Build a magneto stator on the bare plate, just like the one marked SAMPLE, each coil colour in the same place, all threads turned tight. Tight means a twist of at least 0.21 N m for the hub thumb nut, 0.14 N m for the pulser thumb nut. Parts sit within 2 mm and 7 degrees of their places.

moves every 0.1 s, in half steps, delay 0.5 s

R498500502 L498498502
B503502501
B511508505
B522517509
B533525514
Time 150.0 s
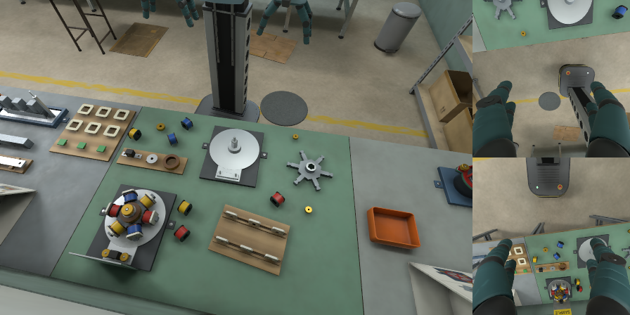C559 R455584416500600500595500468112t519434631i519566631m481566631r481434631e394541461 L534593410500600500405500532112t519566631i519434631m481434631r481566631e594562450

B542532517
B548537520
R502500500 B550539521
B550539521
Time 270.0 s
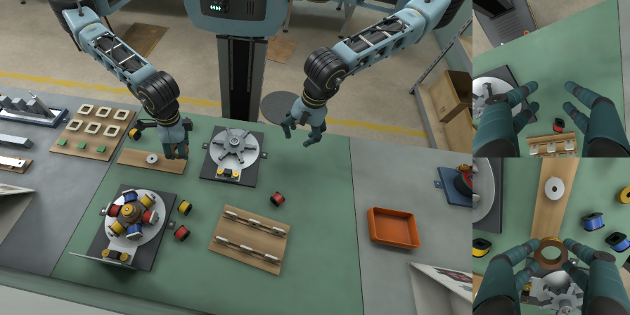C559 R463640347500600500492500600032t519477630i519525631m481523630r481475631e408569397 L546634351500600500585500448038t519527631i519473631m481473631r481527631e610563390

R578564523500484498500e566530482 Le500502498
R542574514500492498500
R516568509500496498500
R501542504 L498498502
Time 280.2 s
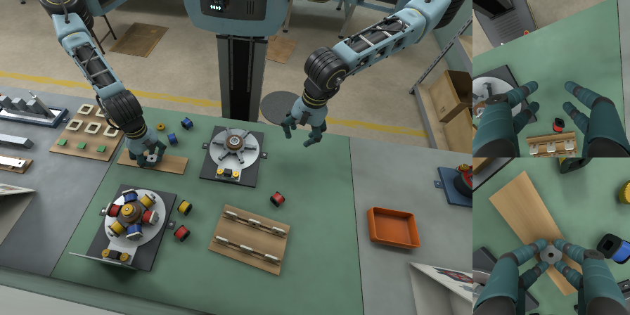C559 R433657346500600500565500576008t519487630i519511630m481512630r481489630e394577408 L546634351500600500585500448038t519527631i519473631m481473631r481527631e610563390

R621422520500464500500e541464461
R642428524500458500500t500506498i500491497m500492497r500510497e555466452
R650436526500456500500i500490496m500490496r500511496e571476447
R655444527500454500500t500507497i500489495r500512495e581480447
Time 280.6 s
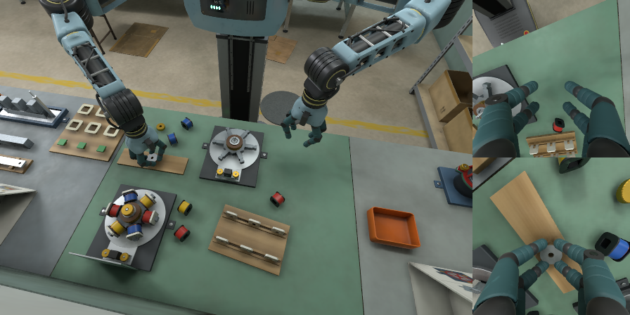C559 R435654347500600500564500577008t519487630i519511630m481512630r481489630e394575407 L546634351500600500585500448038t519527631i519473631m481473631r481527631e610563390

R657454527500452498500t499505498i500491496m500491496r500509496e593484446
R657464529502450498500t499504498i500492497m500493497r500508496
R653482528500452498500t499505498i500491496m500491496r500509496
R642504526500456498500t500506498i500490496m500490496r500510496
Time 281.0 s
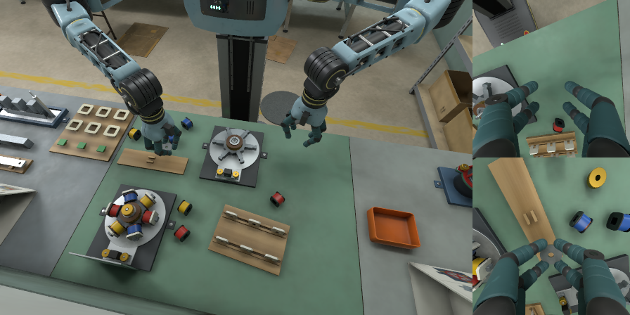C559 R454642349500600499547501588008t519487630i519511630m481512630r481489631e402569401 L546634351500600500585500448038t519527631i519473631m481473631r481527631e610563390

R613526522500466498500i500489496m500489496r500511496
R571540516500478498500
R533540510
R509526504r500511495
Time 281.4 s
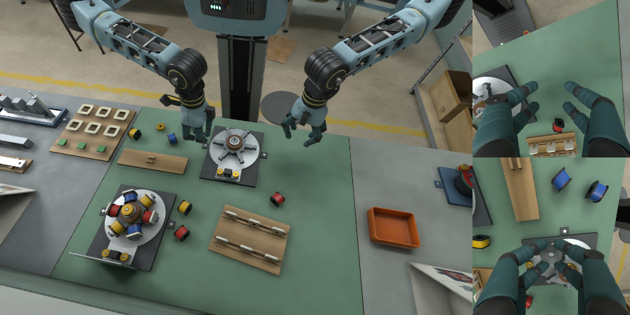C559 R480635353500600500522501598008t519487630i519511630m481512630r481489630e418567392 L546634351500600500585500448038t519527631i519473631m481473631r481527631e610562390

Rt499505498i500491497m500492497r500509496
Rt499504499i500493498m500494498r500507497
R498500502i500493497
hold
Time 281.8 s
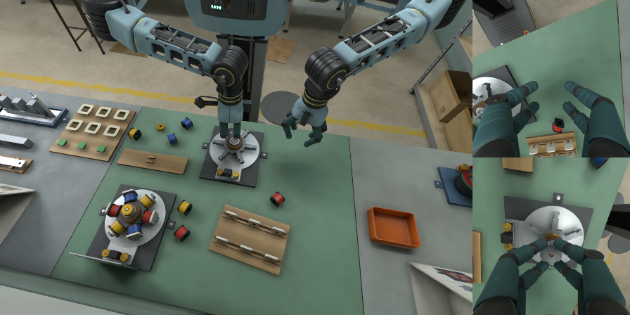C559 R498638356500600500503500600007t519487630i519511630m481511630r481489631e430571389 L547634351500600500585500448038t519527631i519473631m481473631r481527631e610562390

Rm500493497
hold
hold
R496500503
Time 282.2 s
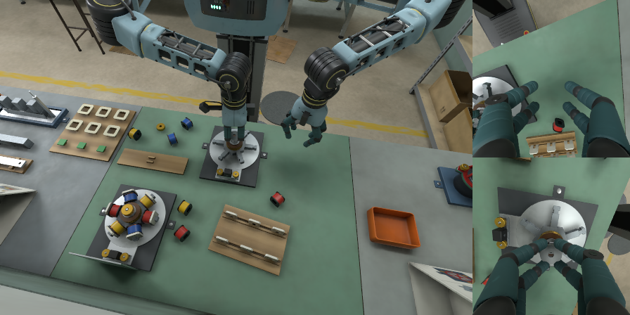C559 R499641357500600500502500600008t519487630i519512631m481512631r481489631e430572389 L546634351500600500585500448038t519527631i519473631m481473631r481527631e610562390

hold
hold
hold
R498500502
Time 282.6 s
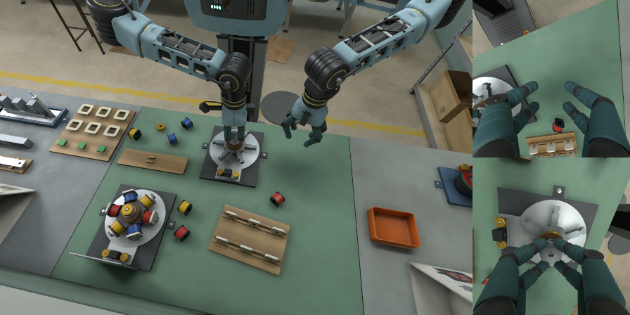C559 R499641357500600499502501600008t519487631i519511631m481512630r481489631e430572389 L546634351500600500585500448038t519527631i519473631m481473631r481527631e610562390

R498504502500498502500
R498508502
R498514502e508500498
R498518502500500500500
R498520500
R498516500
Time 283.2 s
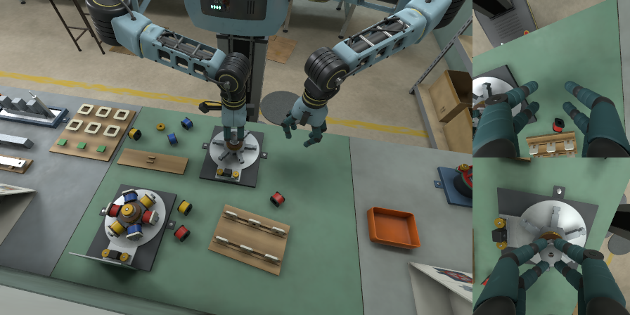C559 R498641357500600499502501600008t519487631i519511631m481512630r481489631e430572389 L547634351500600500585500448038t519527631i519473631m481473631r481527631e610562390

hold
hold
hold
hold
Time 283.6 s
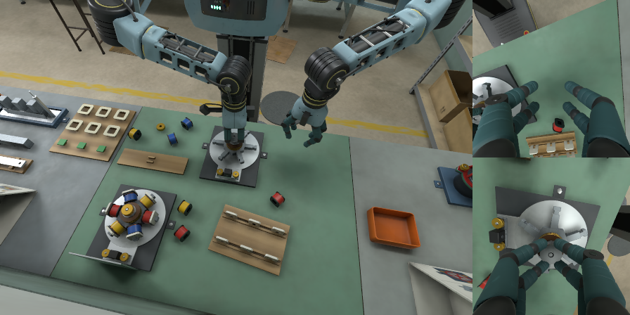C559 R498643357500600500502500600008t519487631i519511631m481512630r481489631e431572389 L547634351500600500585500448038t519527631i519473631m481473631r481527631e610563390

Rt500502499i500496499m500496499r500504499
Rt500499500i500499500m500499500r500499500
Rt500498500i500502500m500502500r500498500
Rt500496500i500504500m500504500r500496500
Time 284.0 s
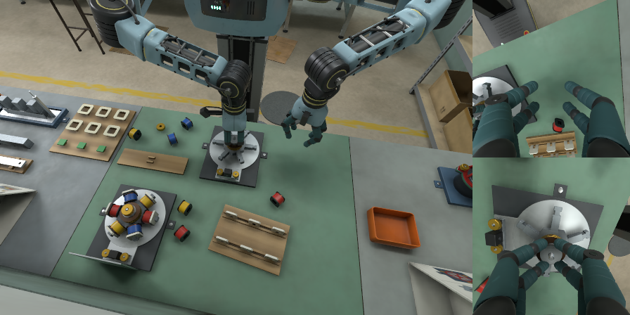C559 R498645356500600500502500600008t519487631i519512631m481512630r481489631e431573389 L547634351500600500585500448038t519527631i519473631m481473631r481527631e610563390

Rt500490500i500512500m500511500r500488500
Rt500489500i500515500m500515500r500484500
Ri500515500m500515500r500484500
Ri500507500m500508500r500491500
Rt500499500i500501500m500501500r500499500
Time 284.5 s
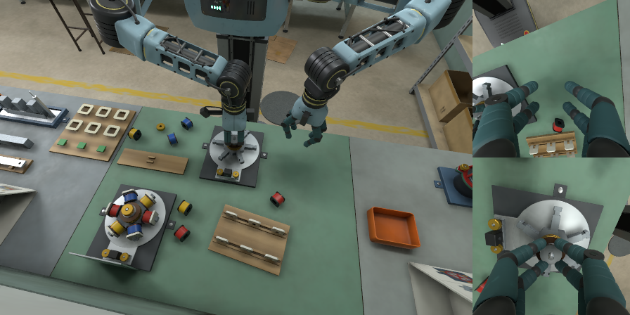C559 R498645356500600500502500600013t519484631i519514631m481514631r481487631e431573389 L547634351500600500585500448038t519527631i519473631m481473631r481527631e610563390

Ri500498500m500497500r500503500
R495484505500502500500 L498492509500510500500
R489460506500506500500 L498478519500526500500
R464442514500518500500i500499500 L497476537500550500500
